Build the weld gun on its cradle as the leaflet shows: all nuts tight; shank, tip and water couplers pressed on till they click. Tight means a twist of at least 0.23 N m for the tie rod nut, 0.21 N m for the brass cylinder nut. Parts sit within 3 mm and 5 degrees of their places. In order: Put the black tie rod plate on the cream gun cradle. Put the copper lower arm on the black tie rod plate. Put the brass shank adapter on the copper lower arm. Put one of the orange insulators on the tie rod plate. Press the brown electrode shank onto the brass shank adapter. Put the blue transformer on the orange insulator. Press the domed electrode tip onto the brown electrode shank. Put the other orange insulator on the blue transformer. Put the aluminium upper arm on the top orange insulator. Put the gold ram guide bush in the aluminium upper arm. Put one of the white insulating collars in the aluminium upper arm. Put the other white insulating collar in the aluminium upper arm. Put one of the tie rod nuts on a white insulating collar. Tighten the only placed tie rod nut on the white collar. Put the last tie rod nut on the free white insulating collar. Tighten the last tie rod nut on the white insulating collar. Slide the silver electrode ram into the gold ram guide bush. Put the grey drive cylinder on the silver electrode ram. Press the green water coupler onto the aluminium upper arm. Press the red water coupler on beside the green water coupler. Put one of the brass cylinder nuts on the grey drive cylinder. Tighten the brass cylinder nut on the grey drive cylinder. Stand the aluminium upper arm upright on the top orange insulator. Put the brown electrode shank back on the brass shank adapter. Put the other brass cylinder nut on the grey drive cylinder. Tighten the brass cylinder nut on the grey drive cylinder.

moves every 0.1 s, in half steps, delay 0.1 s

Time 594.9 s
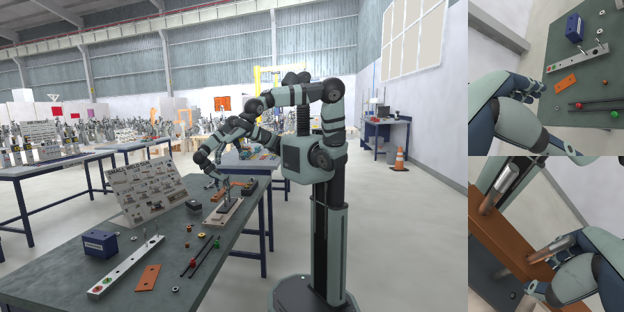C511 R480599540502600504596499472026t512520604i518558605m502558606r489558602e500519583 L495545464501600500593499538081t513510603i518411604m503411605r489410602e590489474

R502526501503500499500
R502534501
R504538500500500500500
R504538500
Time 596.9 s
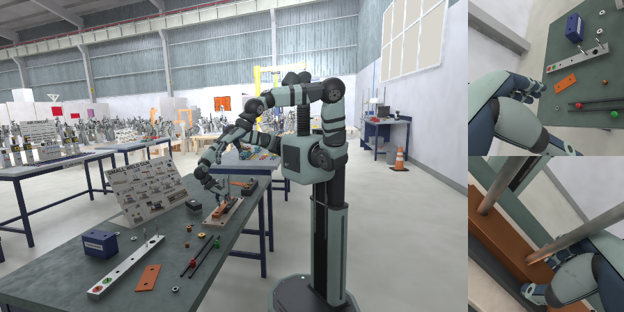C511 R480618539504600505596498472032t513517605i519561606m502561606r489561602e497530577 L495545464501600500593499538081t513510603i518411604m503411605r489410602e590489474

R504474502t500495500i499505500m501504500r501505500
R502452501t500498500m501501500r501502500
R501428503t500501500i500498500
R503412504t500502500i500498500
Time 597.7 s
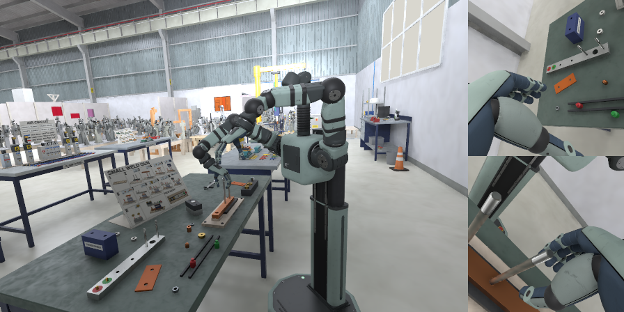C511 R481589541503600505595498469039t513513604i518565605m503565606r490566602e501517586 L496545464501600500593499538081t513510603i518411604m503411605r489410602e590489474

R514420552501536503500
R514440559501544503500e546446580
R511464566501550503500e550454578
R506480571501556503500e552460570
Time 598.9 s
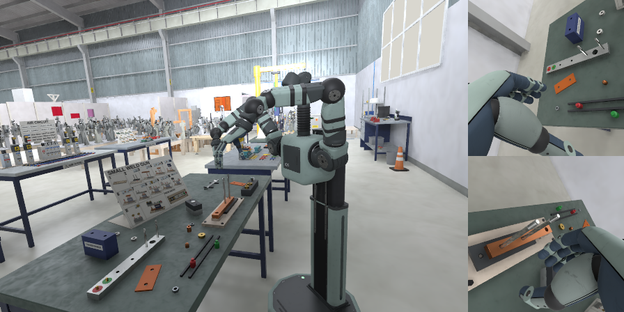C511 R476578583502600501500501400039t513513604i518565605m503565606r490566602e530494626 L496545465501600500593499538081t513510603i518411604m503411605r489410602e589489474

R456520550500552504500
R456520545501548503500e490502493
R457518539499544502500e482498473
R462514530499538502500e478498468
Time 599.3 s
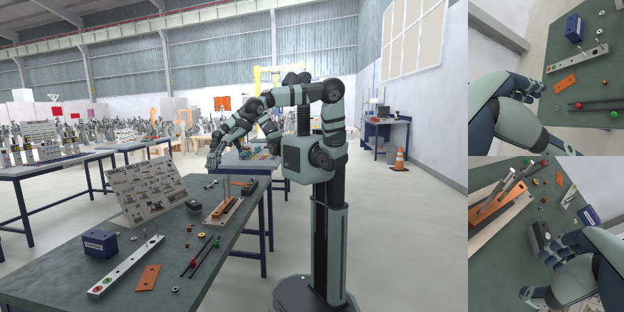C511 R466583594500600500461500408039t513513604i518565605m503565606r490566602e531495629 L495545465501600500593499538081t513510603i518411604m503411605r489410602e589489474

R478506516500524500500e485500481
R495500504e495500493
hold
hold
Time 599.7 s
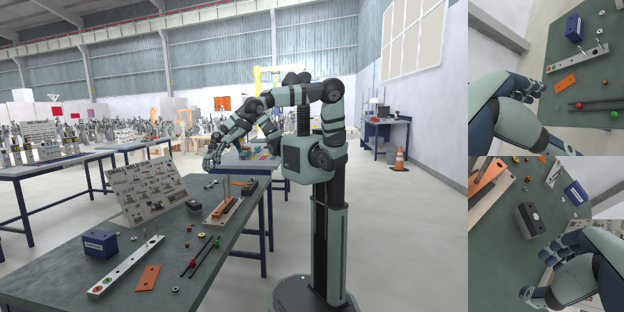C511 R462584597500600500448500414039t513513604i518565605m503565606r490566602e528494625 L495545465501600500593499538081t513510603i518411604m503411605r489410602e589489474

hold
hold
R501500498
R502500496
hold
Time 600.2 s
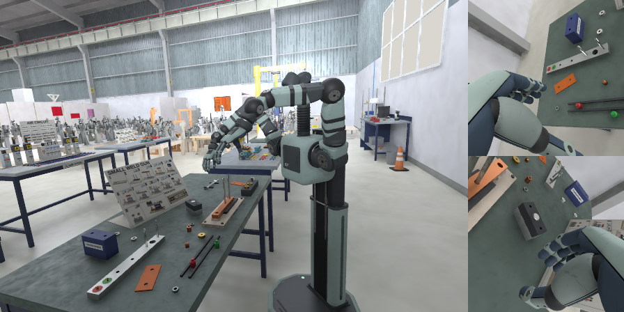C511 R462584597500600500449500414039t513513604i518565605m503565606r490566602e528494625 L495545465501600500593499538081t513510603i518411604m503411605r489410602e589489474

R503498499
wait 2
Rt500499500i500501500m500499499
Rt500494501i499507501m500491496r500495498
Rt500486501i497516501m501479483r500481490
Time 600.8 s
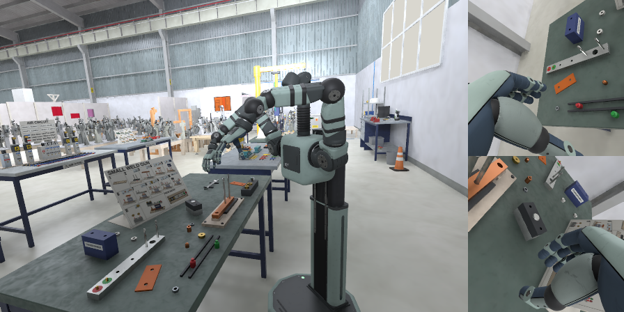C511 R462585597500600500449500414039t513513605i518566605m503564605r490566602e528494625 L495545465501600500593499538081t513510603i518411604m503411605r489410602e590489474

Rt500480499i496520499m502474467r501471473
Rt500483498i496515497m501483468r502476462
Rt500489498m501493479r502487468
Ri499503499m500499490
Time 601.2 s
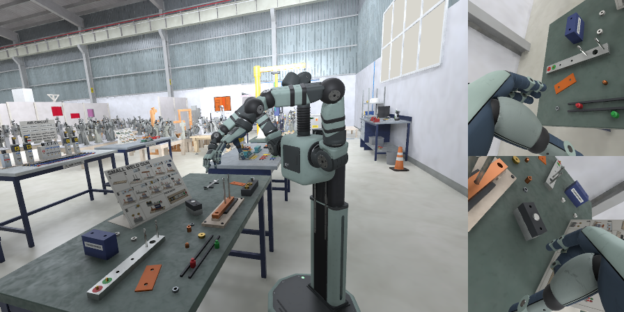C511 R462585597500600500449500414057t512492604i513586605m505537571r491535568e528494625 L495545465501600500593499538081t513510603i518411604m503411605r489410602e589489474

Rm500500494
Rr500501496
hold
B500502498
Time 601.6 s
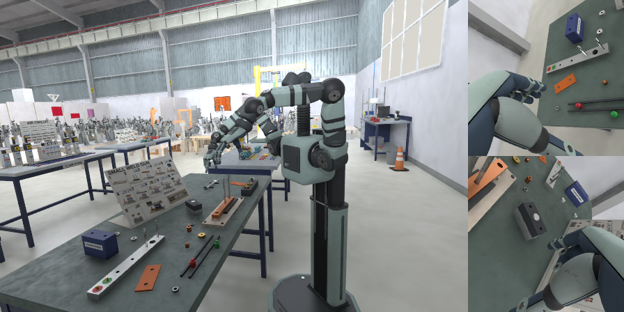C511 R462585597500600500449500414061t512490603i513589604m505537563r492533557e528494625 L495545465501600500593499538081t513510603i518411604m503411605r489410602e589489474

B502508492
B504518483
B506527474
B509535465
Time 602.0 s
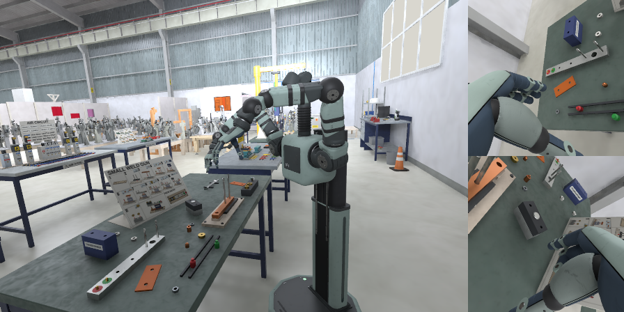C511 R464585598500600499445500416061t512490603i513589604m505537563r492534556e530494623 L493544464501600500594499535081t513510603i518411604m503411605r489410602e588489470

B511543458
B513550451
B514555446
B516560441
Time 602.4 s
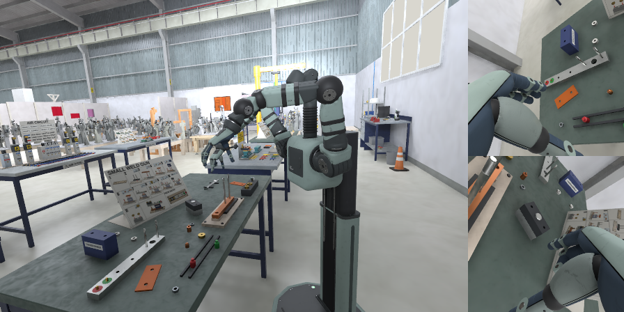C511 R473584594500600500435500424061t512490603i513589604m505537563r492534556e541494612 L483545458501600500598499522081t513510603i518411604m503411605r489410602e579489453

B517563438
B518565435
B518566435
B518565436
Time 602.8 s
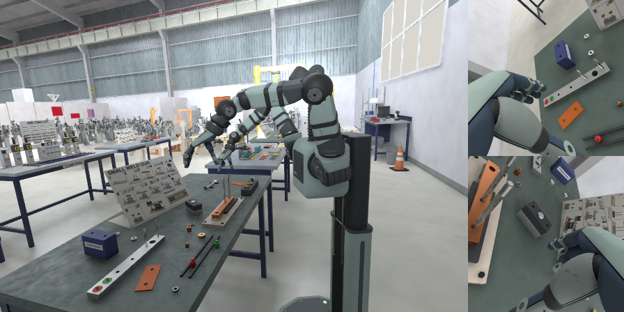C511 R484584589500600500421500438061t512490603i513589604m505537563r492534556e555494594 L469545453501600500600499502081t513510603i518411604m503411605r489410602e562489431

B517564437
B516561440
B515556445
B513550450
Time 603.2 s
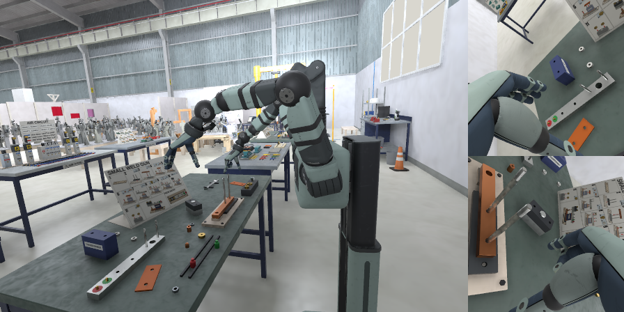C511 R494584581500600500411500454061t512490603i513589604m505537563r492534556e565494573 L454545451501600500599499484081t513510603i518411604m503411605r489410602e541489411

B511544456
B509537464
B507529472
B505519481
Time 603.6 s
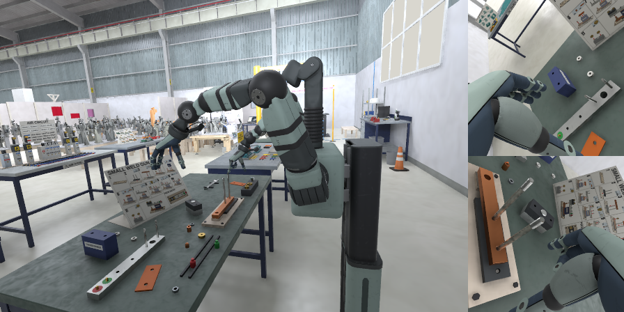C511 R500584575500600500406500465061t512490603i513589604m505537563r492534556e569494557 L443545451501600500596499472081t513510603i518411604m503411605r489410602e524489400

B502510490
hold
hold
hold
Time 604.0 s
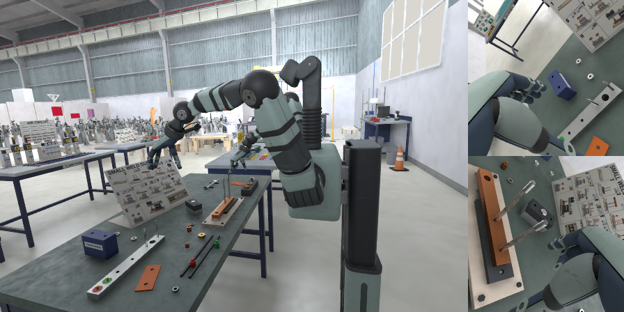C511 R501584574500600500405500468061t512490603i513589604m505537563r492534556e570494553 L441545451501600500595499469081t513510603i518411604m503411605r489410602e519489397

hold
hold
R508512515500518500500t500506501i500498500e484500496 L500500496
R519528537500536500500t500509500i500495501e471500492
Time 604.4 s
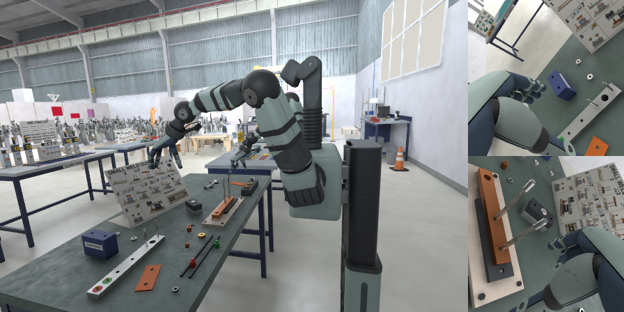C511 R501585575500600500405500469061t512490603i513589604m505537563r492534556e570494553 L441545452501600500595499469081t513510603i518411604m503411605r489410602e519489398

R524536549500544500500t500511496i500493500e463504492
R526540554500550500500t500511490i500491496e460508495
R527542557502554501500t500510488i500490491e469512507
R528544559502556501500t501510490i500490488e481516515
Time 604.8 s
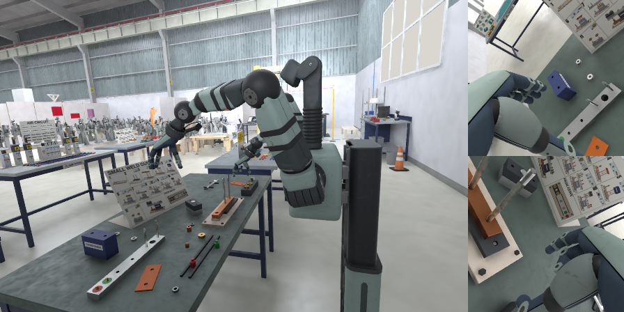C511 R506593586500600500400500504040t513505598i513578602m505537563r492534556e563495551 L441545452501600500595499469081t513510603i518411604m503411605r489410602e519489398

R527544557500554500500t500504495i500491491
R526540554500550500500t500503498i500497495
R523534548502544501500t500502500i500497499
R520530540503538499500t500502500i500498500
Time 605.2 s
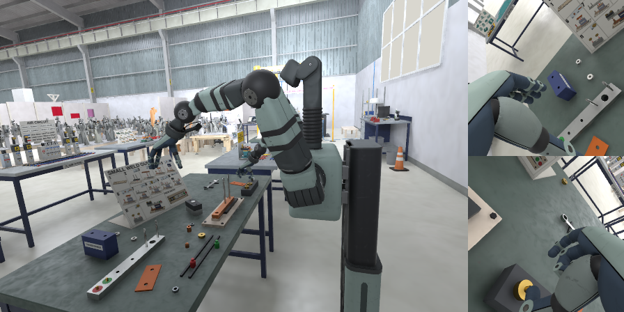C511 R512603599500600499410500543028t513511591i513568591m505537563r492534556e560499555 L441545452501600500595499469081t513510603i518411604m503411605r489410602e519489397

R511516522501522498500t500509499i501491498m500500498r500500498
R504504505500508500500t500501500i500499500m500499500r500499500
Ri500501500
Rm500500501r500500501
